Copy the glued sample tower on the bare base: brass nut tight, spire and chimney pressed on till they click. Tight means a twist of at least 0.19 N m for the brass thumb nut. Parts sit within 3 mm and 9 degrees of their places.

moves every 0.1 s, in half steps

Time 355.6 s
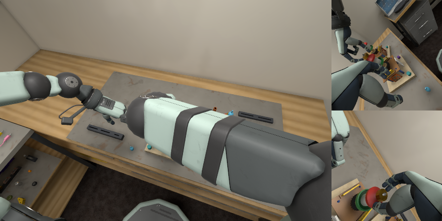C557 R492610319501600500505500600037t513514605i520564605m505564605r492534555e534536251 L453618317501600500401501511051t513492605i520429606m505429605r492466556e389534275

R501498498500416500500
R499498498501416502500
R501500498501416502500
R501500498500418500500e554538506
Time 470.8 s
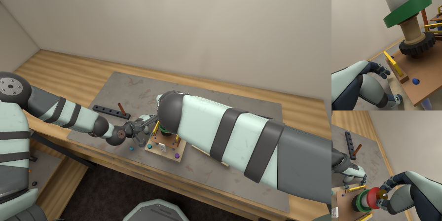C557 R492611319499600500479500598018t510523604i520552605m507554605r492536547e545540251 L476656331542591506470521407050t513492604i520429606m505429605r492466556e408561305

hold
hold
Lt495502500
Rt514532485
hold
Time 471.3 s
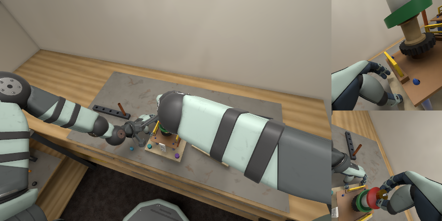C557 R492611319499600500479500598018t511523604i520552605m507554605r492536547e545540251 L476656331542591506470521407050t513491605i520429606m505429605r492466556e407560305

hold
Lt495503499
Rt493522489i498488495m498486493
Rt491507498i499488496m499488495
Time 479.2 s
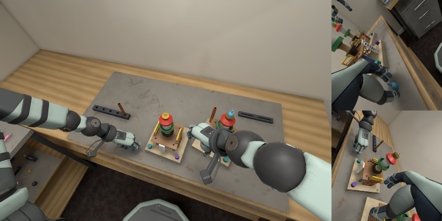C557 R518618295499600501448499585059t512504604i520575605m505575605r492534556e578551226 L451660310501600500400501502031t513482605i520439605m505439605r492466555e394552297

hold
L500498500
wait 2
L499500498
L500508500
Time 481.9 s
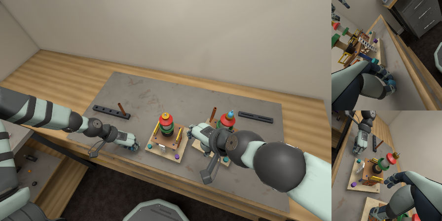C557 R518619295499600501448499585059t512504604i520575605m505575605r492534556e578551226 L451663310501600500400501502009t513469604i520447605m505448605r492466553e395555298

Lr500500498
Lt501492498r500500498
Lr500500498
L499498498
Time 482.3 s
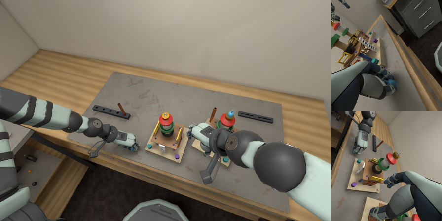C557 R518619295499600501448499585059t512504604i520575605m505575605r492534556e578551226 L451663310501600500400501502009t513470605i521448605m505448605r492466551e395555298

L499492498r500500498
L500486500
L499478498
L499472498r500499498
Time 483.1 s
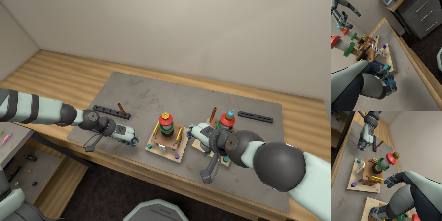C557 R518618296499600501448499585059t512504604i520575605m505575605r492534556e578551226 L454649311501600500400501502009t513470605i521448605m505448605r492465547e394546292

L529416506
L529412506
L527412509
L527408513
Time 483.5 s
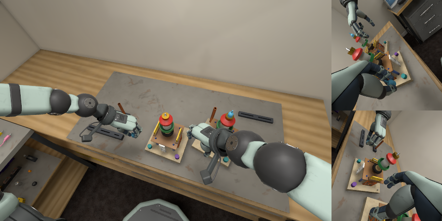C557 R518618295499600501448499585059t512504604i520575605m505575605r492534556e578551226 L460631314501600500400501502009t513470605i521448605m505448605r492464547e395537283

L528410511
L531416508
L538424508
L544434510499502498500
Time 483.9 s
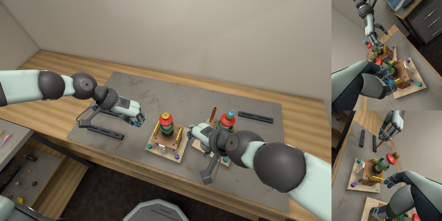C557 R518618295499600501448499585059t512504604i520575605m505575605r492534556e577551226 L467614316501600500400501502009t513470605i521448605m505448605r492464547e397531276

L548446509499504498500
L548452507499504496500
L550458507499506496500
L552464508497506497500
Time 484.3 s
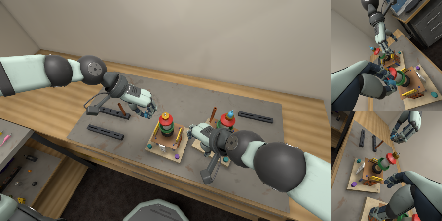C557 R518619295499600501448499585059t512504604i520575605m505575605r492534556e577551226 L478604318503600499400503506009t513470605i521448605m505448605r492464547e402530276

L552468508
L550474509499504496500
L540488503
L527502501
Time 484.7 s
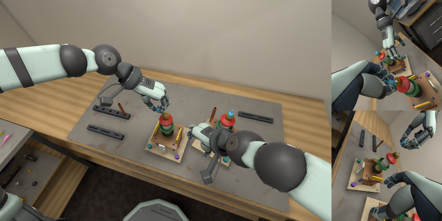C557 R519619295499600501448499585059t512504604i520575605m505575605r492534556e577551226 L488601319504600497400504508009t513470605i521448605m505448605r492464547e409531280

L520508498t502491497i498505498m500504499
L516508499
L512508499
L508508500
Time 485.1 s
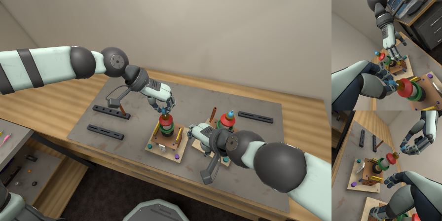C557 R518619295499600501448499585059t512504604i520575605m505575605r492534556e577551226 L491603319504600497400505508009t514470605i520448605m506448605r492464547e412532282

L504504499
hold
hold
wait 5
Lt500492498
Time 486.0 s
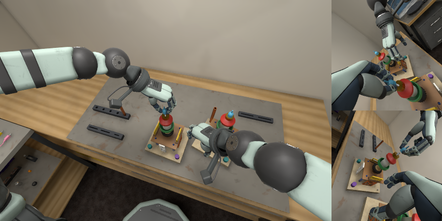C557 R518619295499600501448499585059t512504604i520575605m505575605r492534556e577551226 L492603319505600498400505508009t514470605i520448605m506448605r492464547e412532282

L497502497502500501500
L497504497507500502500
L499506496
L499504496
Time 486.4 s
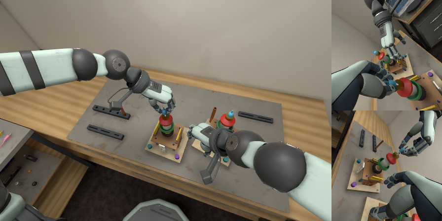C557 R518619295499600501448499585059t512504604i520575605m505575605r492534556e577551226 L492604319504600500400504508009t514470605i519448605m506449605r492464547e413531281

L499504498
hold
hold
hold
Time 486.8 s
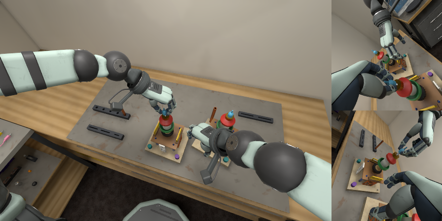C557 R518619295499600501448499585059t512504604i520575605m505575605r492534556e577551226 L492605319504600500400504508009t514470605i519448605m506449605r492464547e413531281

L501498496501500502500
L503498495502500506500
hold
Lt500491497i500505499
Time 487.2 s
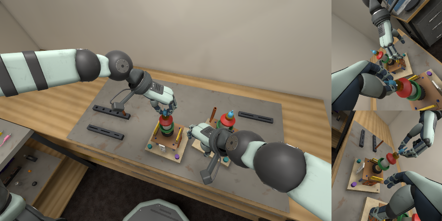C557 R519619295499600501448499585059t512504604i520575605m505575605r492534556e577551226 L492605319501600501400501508009t514470605i519448605m506449605r492464547e415531280

L497500497
L497502497
hold
L499504498
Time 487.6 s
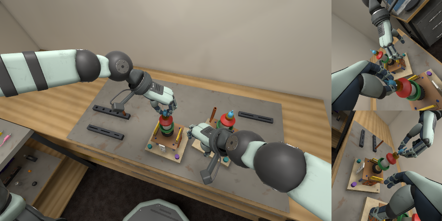C557 R518619295499600501448499585059t512504604i520575605m505575605r492534556e577551226 L492605319501600501400501508009t513470605i520448605m506448605r492464547e415531280

L499504498
L499504498
hold
hold
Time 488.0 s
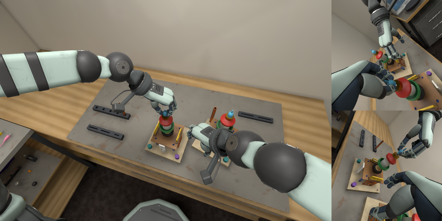C557 R518618295499600501448499585059t512504604i520575605m505575605r492534556e578551226 L492605319501600501400501508009t513470605i520448605m506449605r492464547e415531281

hold
Lt501486495i499507498m499506498r500500501
L498500501t502481492i498510496m499508496
Lt502480492
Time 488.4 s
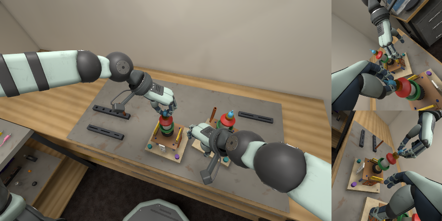C557 R518619295499600501448499585059t512504604i520575605m505575605r492534556e578551226 L492606319501600501400501508008t513469604i520449605m505449605r492464547e415531281

Lm500509496
L499500498r500499499
hold
L499502498
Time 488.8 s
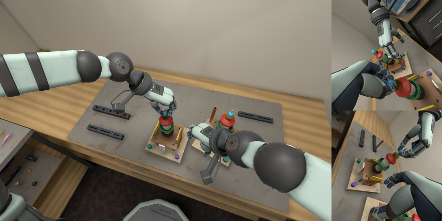C557 R518619295499600501448499585059t512504604i520575605m505575605r492534556e578551226 L492606319501600501400501508008t513469604i520449605m505449605r492463547e415531281

hold
L499504498
hold
hold
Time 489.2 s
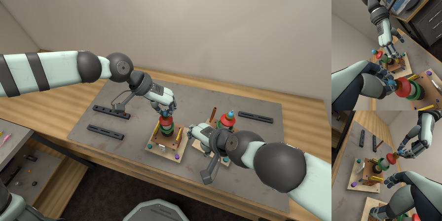C557 R518618295499600501448499585059t512504604i520575605m505575605r492534556e577551226 L492606319501600501400501508008t513469604i520449605m505449605r492463546e415531281

hold
hold
L498502499
hold
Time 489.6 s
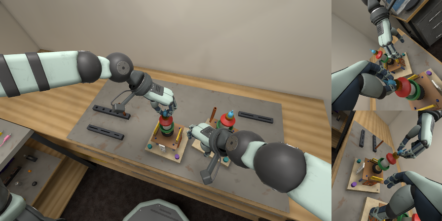C557 R518619295499600501448499585059t512504604i520575605m505575605r492534556e577551226 L492606319501600501400501508008t513469604i520449605m505449605r492463546e415531281

L498504499
hold
L498506499
hold
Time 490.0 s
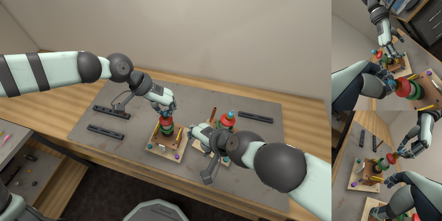C557 R518618295499600501448499585059t512504604i520575605m505575605r492534556e578551226 L492606319501600501400501508008t513469604i520449605m505449605r492463546e415531281

L498506499
hold
hold
hold
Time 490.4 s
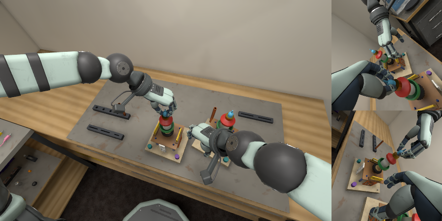C557 R518618295499600501448499585059t512504604i520575605m505575605r492534556e577551226 L492606319501600501400501508008t513469604i520449605m505449605r492463546e415531281

L496506499501500498500
L495508497
L495508497503500495500
L495510497503500495500
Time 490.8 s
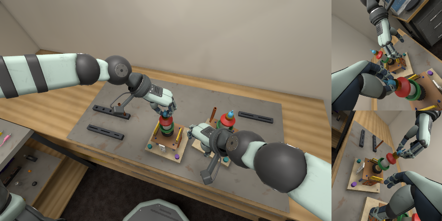C557 R519619295499600501448499585059t512504604i520575605m505575605r492534556e577551226 L492607319505600503400504508008t513469604i520449605m505449605r492463546e414531281

hold
L497508497
hold
hold
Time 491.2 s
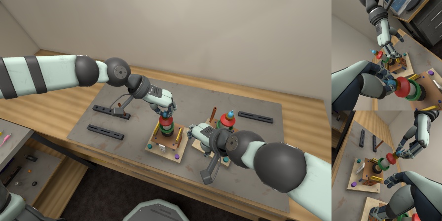C557 R518619295499600501448499585059t512504604i520575605m505575605r492534556e577551226 L492607319505600504400505508008t513469604i520449605m505449605r492463546e413531281

L497506497
hold
hold
L497506497t503478491i498512496m499510495
L497508497t503477490m499511495
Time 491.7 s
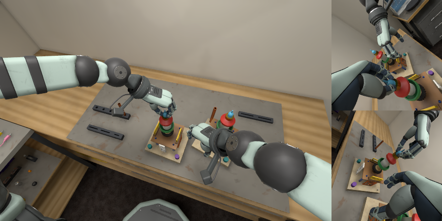C557 R518618295499600501448499585059t512504604i520575605m505575605r492534556e577551226 L492608319505600504400505508007t513469604i521449605m505449605r492463546e413531281

L498508499500500500500
hold
L496508499
hold
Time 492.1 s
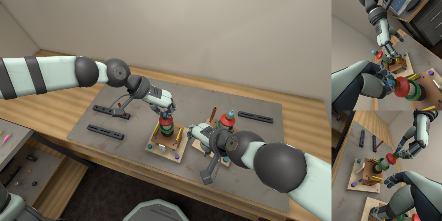C557 R518618295499600501448499585059t512504604i520575605m505575605r492534556e577551226 L492608319506600504401506508006t513468604i521449605m504449605r492463546e413531281

hold
hold
Lt503480492i497511496m501510496
L496504499t503481492m501509496
L495502497t502482493i497510496
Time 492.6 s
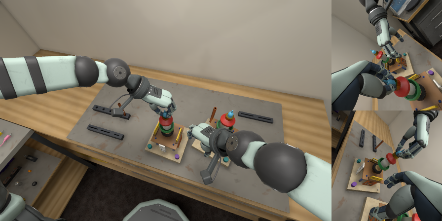C557 R519619295499600501448499585059t512504604i520575605m505575605r492534556e577551226 L492608319506600504401506508007t514468604i521449605m505449605r492463546e413531281

L497500497t502483493m500509496
L497498497
L497496497t502484494
L497494497
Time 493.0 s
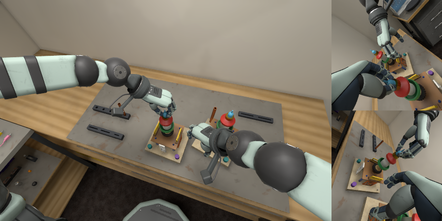C557 R519619296499600501448499585059t512504604i520575605m505575605r492534556e577551226 L492607319505600504400505508007t513469604i520449605m505449605r492463546e413531281

L498492499i498510497m500509496
hold
Lt501484494
hold
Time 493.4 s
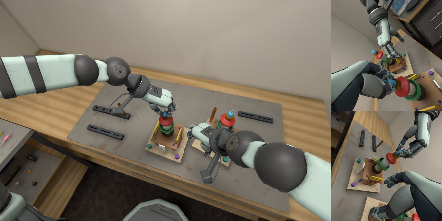C557 R519619295499600501448499585059t512504604i520575605m505575605r492534556e578551226 L492607319505600504400505508007t514468604i521448605m505449605r492463546e413531281

hold
hold
Lt500492497i499505498m500504498
Lt500499500i500500501m500501500
Lt500501500i500499500m500499500
